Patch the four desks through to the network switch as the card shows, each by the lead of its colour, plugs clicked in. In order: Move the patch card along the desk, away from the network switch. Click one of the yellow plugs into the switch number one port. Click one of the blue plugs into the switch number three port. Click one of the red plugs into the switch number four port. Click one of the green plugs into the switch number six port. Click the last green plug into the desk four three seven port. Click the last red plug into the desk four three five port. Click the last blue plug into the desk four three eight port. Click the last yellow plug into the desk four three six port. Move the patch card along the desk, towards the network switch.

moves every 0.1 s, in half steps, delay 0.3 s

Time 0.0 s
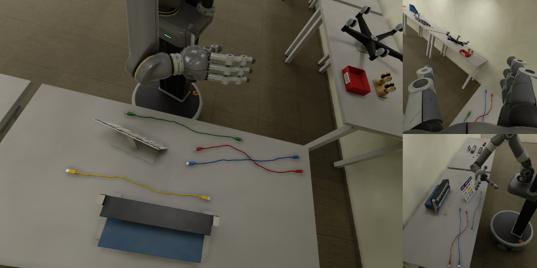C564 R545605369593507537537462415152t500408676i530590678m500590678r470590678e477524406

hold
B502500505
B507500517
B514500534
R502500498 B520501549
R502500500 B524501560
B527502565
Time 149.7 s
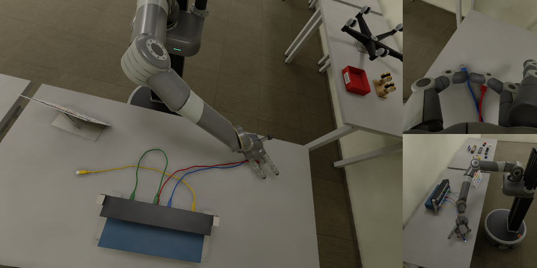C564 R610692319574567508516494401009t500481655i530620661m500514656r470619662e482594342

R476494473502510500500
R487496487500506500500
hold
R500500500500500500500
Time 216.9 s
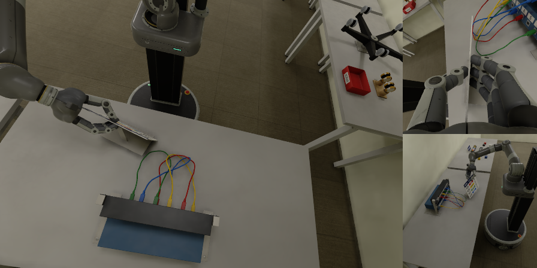C564 R446659328577563494464537414000t500487675i530508677m500509678r470508678e386586426

R518502493e500510492
R516498493e500506494
R514500493
R510502495
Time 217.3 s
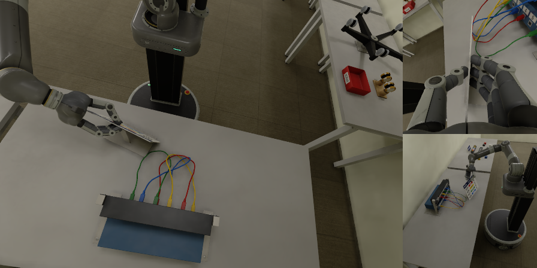C564 R449662327577563495464537414000t500487675i530508677m500509678r470508678e386587425

R506504498
R504504500
hold
hold
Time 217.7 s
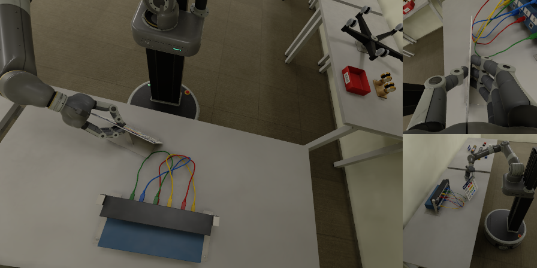C564 R452662326577563495464537414000t500487675i530508677m500509678r470508678e386588423

hold
R502500500t500506497i500497498m500496498r500497499
R500500498t500501500i500501500m500500501r500499500
R500498498t500498500i500502500m500502500r500501500
Rt500497500i500503500m500503500r500503500
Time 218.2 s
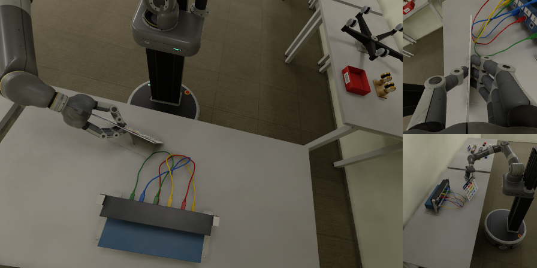C564 R452663326577563494464537414000t500487675i530508677m500509678r470508678e386589423

R500496500t500497499i500504500m500505499r500504499
R498496500t500492500i500509501m500510500r500511500
R492488498t500484500i500517501m500517500r500518500
R486478495t500477500i500524501m500523501r500519500
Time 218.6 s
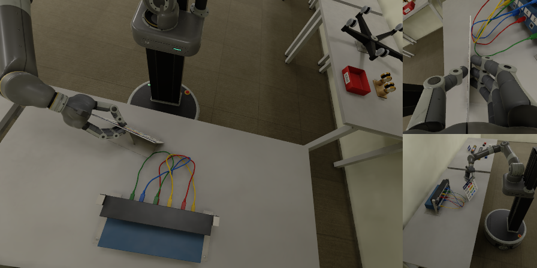C564 R452662325578563495464537414004t500484676i530510677m500511678r470510678e386589423

R478460493t500477500i500524500m500522500r500521500
R469444490t500484500i500517500m500517500r500518500
R461428486e506470502
R459420490498500502500e506468506
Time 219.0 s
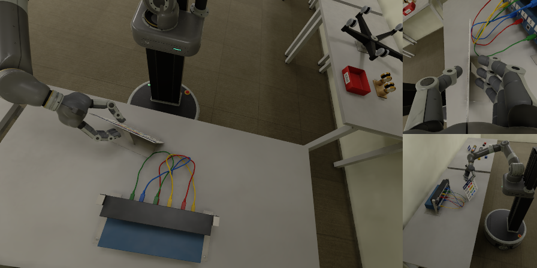C564 R450660325578563495464537415032t500471676i530525678m500526678r470525678e387587423

R471426516490500505500
R489436543481500509500
R505454556475500512500
R513472557477500509500
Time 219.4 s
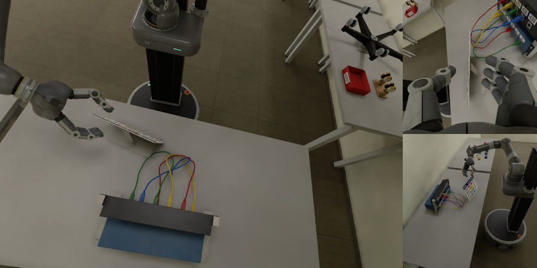C564 R441643323577564493463535414063t500456676i530542678m500542678r470542678e388580423

R515484547480500507500
R510488535486498505500e505500558
R505492520494498502500
hold
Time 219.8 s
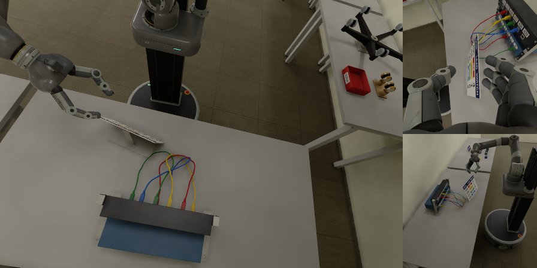C564 R442634333572567483461518410064t500455676i530542678m500542678r470542678e389572443

hold
hold
hold
hold
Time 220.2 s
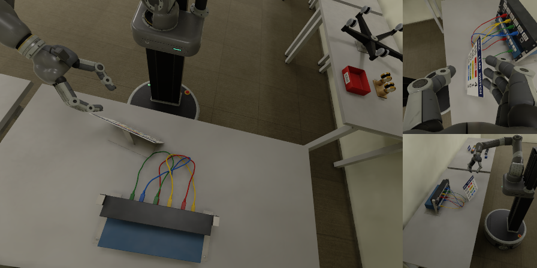C564 R443632338570568478461511409064t500455676i530542678m500542678r470542678e390572451

hold
hold
hold
hold
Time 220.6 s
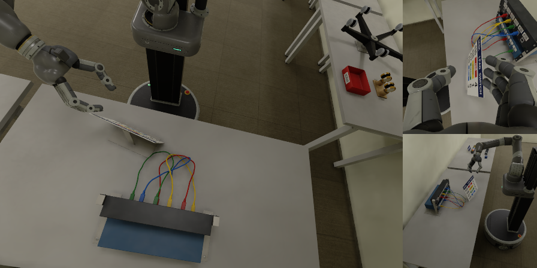C564 R443633338570568479461512409064t500455676i530542678m500542678r470542678e390572450

hold
hold
hold
hold
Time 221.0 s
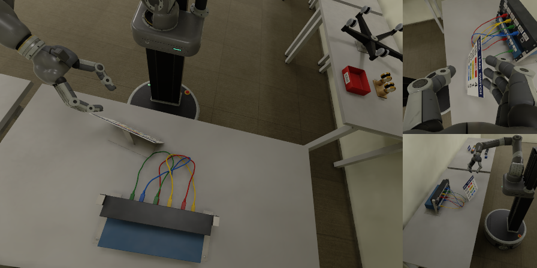C564 R443633338570568479461512409064t500455676i530542678m500542678r470542678e390572450

done
